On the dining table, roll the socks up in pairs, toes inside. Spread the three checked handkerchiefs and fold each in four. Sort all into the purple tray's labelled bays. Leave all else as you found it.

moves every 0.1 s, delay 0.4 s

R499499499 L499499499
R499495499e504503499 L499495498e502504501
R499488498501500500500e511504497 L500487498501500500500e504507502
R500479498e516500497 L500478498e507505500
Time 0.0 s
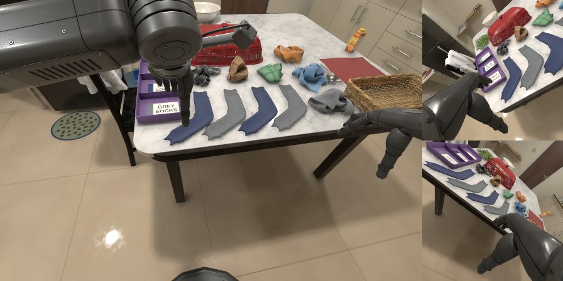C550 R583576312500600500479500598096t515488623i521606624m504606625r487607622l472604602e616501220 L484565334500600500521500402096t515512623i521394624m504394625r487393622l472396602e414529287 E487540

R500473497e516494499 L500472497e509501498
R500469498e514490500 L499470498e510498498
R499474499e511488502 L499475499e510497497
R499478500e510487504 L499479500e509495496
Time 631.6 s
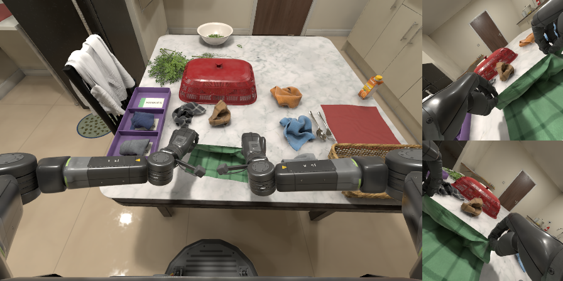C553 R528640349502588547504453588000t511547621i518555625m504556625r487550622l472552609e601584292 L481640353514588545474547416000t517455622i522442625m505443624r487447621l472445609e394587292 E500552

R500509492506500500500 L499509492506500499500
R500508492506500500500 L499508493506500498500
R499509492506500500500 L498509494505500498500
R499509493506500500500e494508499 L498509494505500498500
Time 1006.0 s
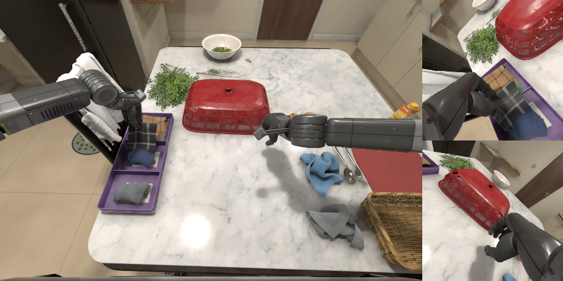C553 R545624348499599511490489599026t515527624i521567625m504568625r487568622l472570610e617552287 L429629368498598479489479403000t516462624i520448626m505448626r487453622l472451609e382558292 E500552

L500505513498500501500
L500505513498500501500
L500505513
L500505512499500500500
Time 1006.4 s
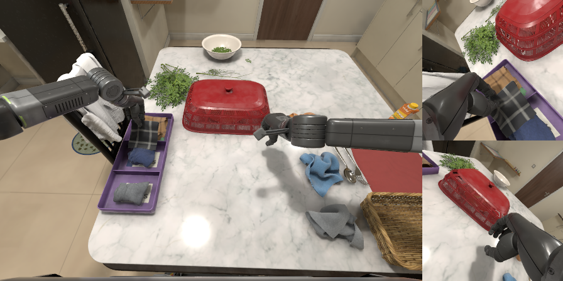C553 R545624348499599510490489599026t515527624i521567625m504568625r487568622l472570610e617553287 L429632375498597476489475404000t516462624i520448626m505448626r487453622l472451609e388559298 E500552

L500505511499500500500
L500505511499500500500
L500505511499500500500
L500506511498500500500
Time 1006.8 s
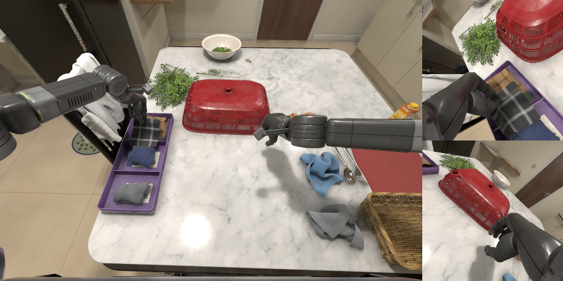C553 R545624348499599510490489599026t515527624i521567625m504568625r487568622l472570610e617553287 L429635380497596473489473404000t516462624i520448626m505448626r487453622l472451609e393561301 E500552

L500507512498500501500
L500507512498500501500
L500506511498500501500
L500506509
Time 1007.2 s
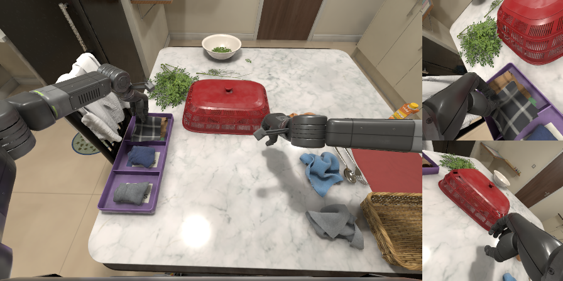C553 R545624348499599511490489599026t515527624i521567625m504568625r487568622l472570610e617553287 L430637385497596471489471405000t516462624i520448626m505448626r487453622l472451609e398563305 E500552

L500506508499500500500
L500506506
L500505505499500500500
hold
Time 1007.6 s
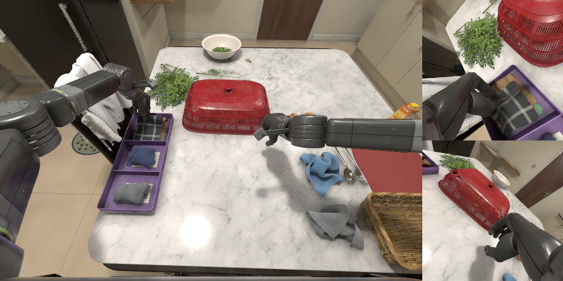C553 R545624348499599510490489599026t515527624i521567625m504568625r487568622l472570610e617553287 L429641390496594468490467406000t516462624i520448626m505448626r487453622l472451609e409567310 E500552

hold
hold
hold
hold
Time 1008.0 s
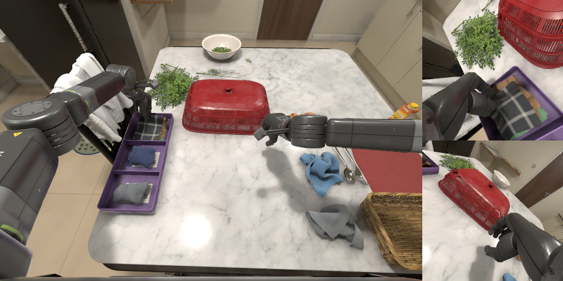C553 R545624348499599511490489599026t515527624i521567625m504568625r487568622l472570610e617553287 L429643392496594466489466407000t516462624i520448626m505448626r487453622l472451609e415569311 E500552

hold
L499499499
hold
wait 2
L500501498506500500500
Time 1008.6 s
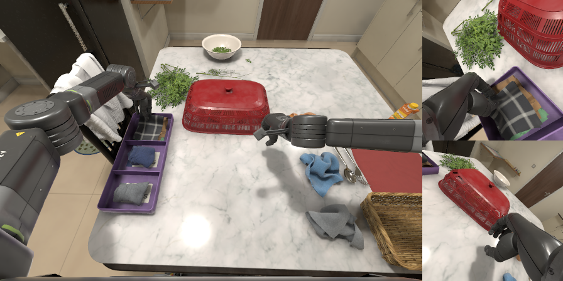C553 R545624348499599511490489599026t515527624i521567625m504568625r487568622l472570610e617553287 L429643392496594466489466407000t516462624i520448626m505448626r487453622l472451609e416569312 E500552

L500503497511500499500
L499504495514500498500e464498485
L500503496514500498500
L500501497513500498500t502475490i500514494m499507496r500498500l500498500
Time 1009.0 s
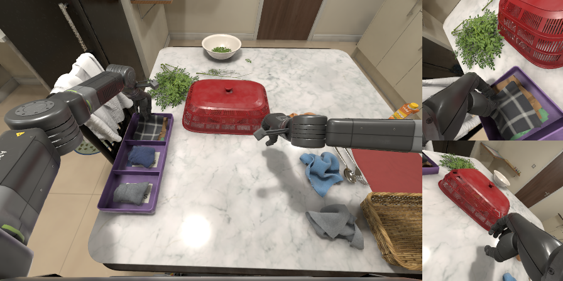C553 R545624348499599510490489599026t515527624i521567625m504568625r487568622l472570610e617553287 L429644393496595469489469406000t516462624i520448626m505448626r487453622l472451609e414569311 E500552

L501500498511500498500t500488497i500505498m499501498r500494500l499495500
L500500499510500499500t499502500i500491501m499494499r500487501l500490500
L501500500509500499500t499499500i499497500m500498499r500494500l500495500
L500500500509500499500t499506500i499490500m500493500r501492500l501492500
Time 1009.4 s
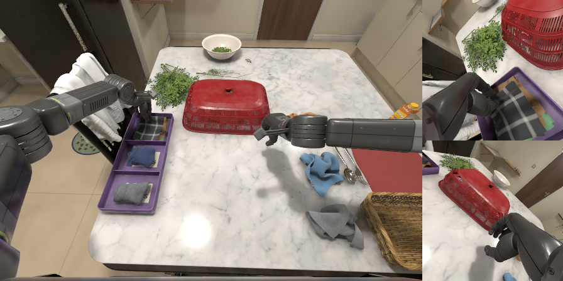C553 R545624348499599511490489599026t515527624i521567625m504568625r487568622l472570610e617553287 L430645392498599488489488401000t516462624i521448626m505448626r487453622l472450609e401568305 E500552

L500499500510500499500t499502500i500499499m500498500r501499499l500497500
L499498499513500498500t500507500i500495499m500494500r500494500l500493500
L501498499515500498500t500502500i500500499m500499500r500498500l500498500
L500497498516500498500t500505500i500495500m500495500r500494500l500494500
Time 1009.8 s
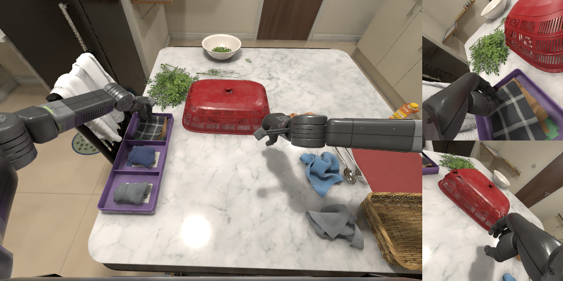C553 R545624348499599510490489599026t515527624i521567625m504568625r487568622l472570610e617553287 L430646393500600501489501401005t515463624i521442626m504443625r487443622l472442609e396569302 E500552

L501496498516500498500t500502500i500498500m500498500r500498500l500498500
L500496499516500498500t500505500i500495500m500495500r500496500l500495500
L500497500516500499500i500497500r500497500e496526482
L500498503511500499500
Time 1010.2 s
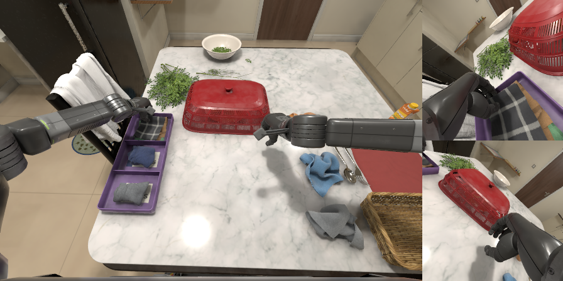C553 R545624348499599510490489599026t515527624i521567625m504568625r487568622l472570610e617553287 L430645394502598521489521403014t515468624i521438625m504439625r488438622l472436610e391573296 E500552

L500498506506500500500
L500498509
L501499510502500500500
L501498509
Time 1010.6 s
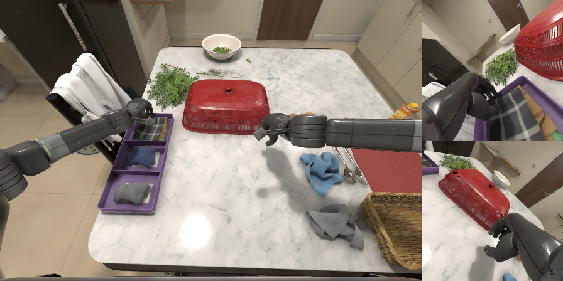C553 R545624348499599511490489599026t515527624i521567625m504568625r487568622l472570610e617553287 L430644395505592540490540409023t515472624i521434625m504434625r488433622l472431610e389583289 E500552

L501498506
L501494504499500500500
L501492501496500500500t500499500m500501500r500501500l500501500
L499488500494500501500
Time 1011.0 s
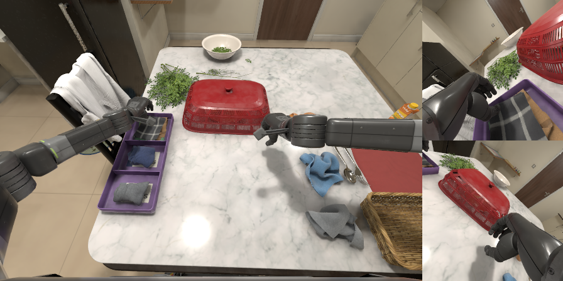C553 R545624348499599510490489599026t515527624i521567625m504568625r487568622l472570610e617553287 L430644399505590542490543410024t515473624i521434625m504434625r488433622l472431610e391584291 E500552

L499484499493500501500i500501500
L500483499493500501500
L501482498493500501500t500498500i500502500m500502500r500502500l500502500
L500482494492499501500t500495499
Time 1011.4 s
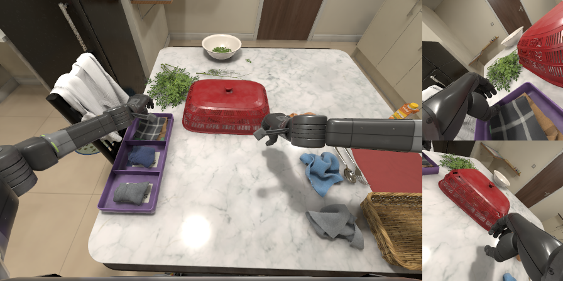C553 R545624348499599511490489599026t515527624i521567625m504568625r487568622l472570610e617553287 L431642400505592539490540409023t515472624i521434625m504434625r488433622l472431610e392582293 E500552

L500482489490498501500t500498500i500502500m500502500r500502500l500503500
L500482482488498501500t500496499i500502499r500502500e494473503
L500483479488498501500t501491498i500505499m500503499
L500488485492498501500t500499500i500501500m500501500
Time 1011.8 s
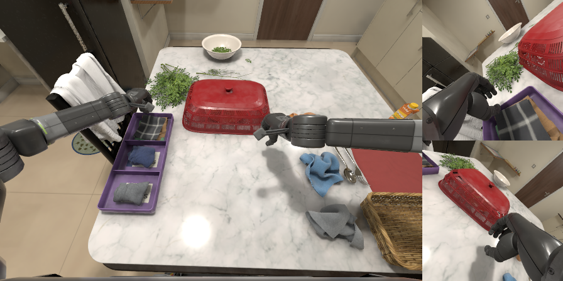C553 R545624348499599510490489599026t515527624i521567625m504568625r487568622l472570610e617553287 L431636400503595530490530405020t515471624i521435625m504435625r488435622l472433610e391572296 E500552

L500495493t500497499i500502500m500502499
Lt499505501i500498500m500499500
L500499499i500499500
hold
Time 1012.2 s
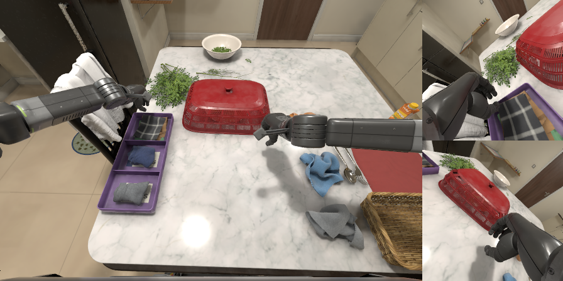C553 R545624348499599510490489599026t515527624i521567625m504568625r487568622l472570610e617552287 L430629392501599515492515401010t515464623i521439625m504438625r488437622l472435610e388562297 E500552

L499503500502501499500i500498500r500502500l500502500
L496510502506501499500t501493499i500502500m500501500
L494517503508501499500t500499501i500500501l500503500
L493520503509501499500t500497501i500503501m500504501r500503500l500503500
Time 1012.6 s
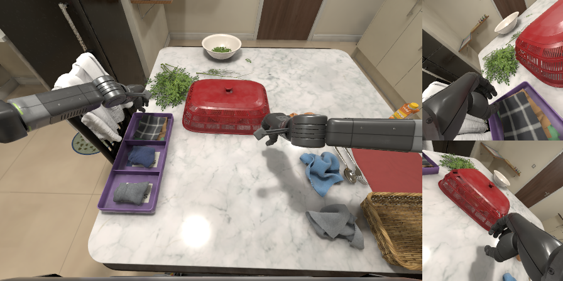C553 R545624348499599510490489599026t515527624i521567625m504568625r487568622l472570610e617552287 L430629391501599514493514401014t515468624i521438625m504438625r488437622l472435610e388560297 E500552

L493520503509501499500t500498500i500504500m500504500r500505500l500506500
L493520502509501499500t500495500i500506500m500505500r500505500l501506500
L495515502508501499500t500495500i500506500m500505500r500505500l501506500
Lt500496500i500506500m500505500r500505500l500504500
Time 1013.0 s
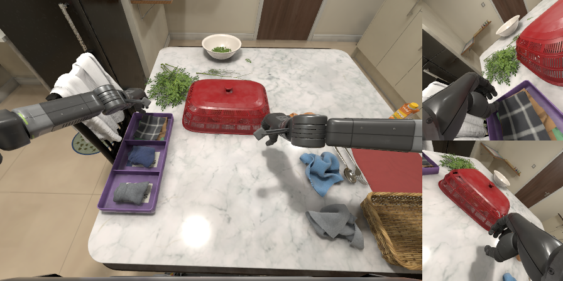C553 R545624348499599511490489599026t515527624i521567625m504568625r487568622l472570610e617552287 L428635393502597523491523403012t515466625i521438626m504439625r488440622l472439610e387566295 E500552

Lt500495500i500506500m500505500r500504500
Lt500494498i500504498m500502499r500503500
Lt502484494i499510496m501504498
Lt502481492i499511495m501505497
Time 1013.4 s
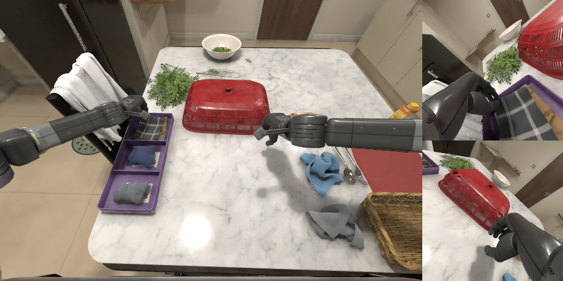C553 R545624348499599510490489599026t515527624i521567625m504568625r487568622l472570610e617552287 L426641395504595532491532406001t515461625i521445626m504445626r488445622l473445610e387573292 E500552

L500502499t501492497i499507498m500502499
L500504499t501498500i500504499m499500500
L500505499t501499499i500503499
L500504499
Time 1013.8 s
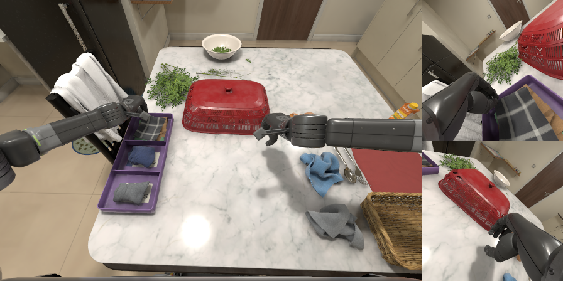C553 R545624348499599511490489599026t515527624i521567625m504568625r487568622l472570610e617552287 L426641395504594533491533406000t515456623i521448626m504448624r488449622l472447610e387574292 E500552

L500505499m501501500
L500505499
L500505499
L500504499501499501500
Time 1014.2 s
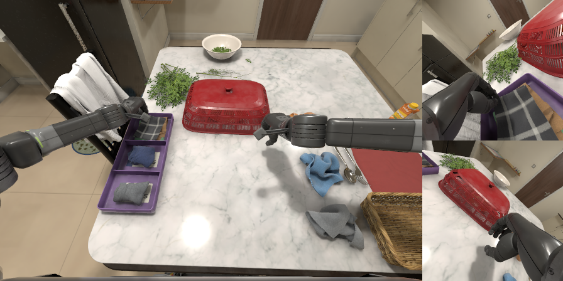C553 R545624348499599510490489599026t515527624i521567625m504568625r487568622l472570610e617552287 L426643395504595532491533406000t514457624i522448626m504448624r488449622l472447610e387575292 E500552

L500504499r500502500l500501500
L500505499t502486495i499509497m500503499r500504500l501505500
L500505499t503474489i498515494m500506497
L500504499t504470485i498518492m500507496
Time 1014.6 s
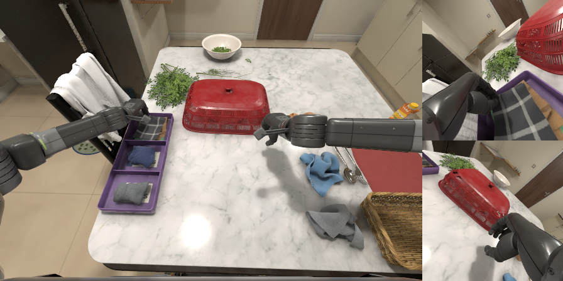C553 R545624348499599510490489599026t515527624i521567625m504568625r487568622l472570610e617552287 L426646395503594533491533406000t515457623i522448626m505449625r488449622l472447610e388578292 E500552

L500504499t504478490i498515493m500505497
L500505499t505476487i498518491m501507496e503501502
L500506499t505475486i498518491
L500505500501500500500i496516492m501508496
